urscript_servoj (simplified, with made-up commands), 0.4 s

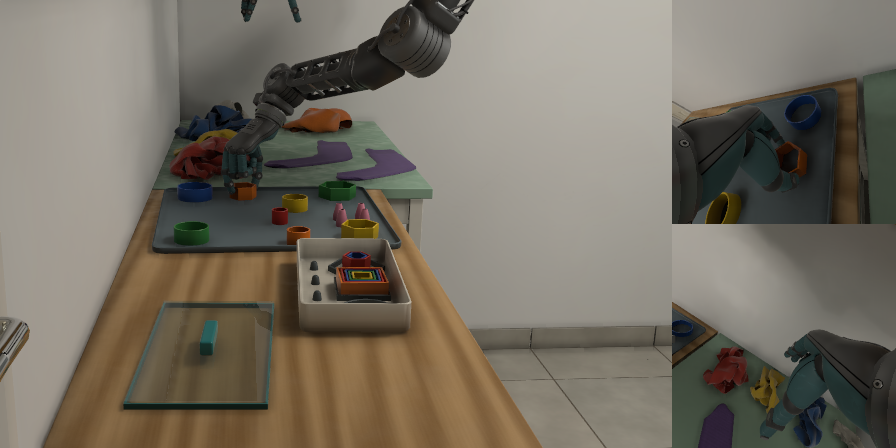R joints 47 86 -62 137 -135 61 -118, 432 -299 349, 1 1 -100, 100 0 1, 96, tips 15 -12 123, 21 106 124, 4 106 125, -13 107 122. L joints 28 8 -65 68 -8 -81 102, 503 59 31, 0 0 -100, -76 -65 0, 28, tips 15 -16 124, 15 -75 125, 6 -44 73, -10 -40 65. Torso joints 545. Base. Camera 508 1805 447, -11 -96 -27, -99 11 2
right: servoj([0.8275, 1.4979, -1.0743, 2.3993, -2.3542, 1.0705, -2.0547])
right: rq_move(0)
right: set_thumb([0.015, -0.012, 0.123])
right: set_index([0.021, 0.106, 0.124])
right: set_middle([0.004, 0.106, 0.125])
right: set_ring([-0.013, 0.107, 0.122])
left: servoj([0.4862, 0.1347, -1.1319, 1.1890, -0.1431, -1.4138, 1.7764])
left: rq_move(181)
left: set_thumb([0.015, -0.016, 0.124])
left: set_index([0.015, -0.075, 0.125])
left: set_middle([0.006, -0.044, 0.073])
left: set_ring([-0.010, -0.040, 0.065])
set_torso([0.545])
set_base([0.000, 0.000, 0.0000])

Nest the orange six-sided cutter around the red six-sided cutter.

right: servoj([0.8263, 1.4962, -1.0756, 2.3981, -2.3575, 1.0697, -2.0533])
left: servoj([0.5000, 0.1643, -1.1432, 1.2569, -0.1162, -1.4603, 1.7705])
left: rq_move(223)
left: set_thumb([0.016, -0.037, 0.120])
left: set_index([0.017, -0.056, 0.121])
left: set_middle([0.006, -0.044, 0.069])
left: set_ring([-0.010, -0.040, 0.061])
set_torso([0.546])
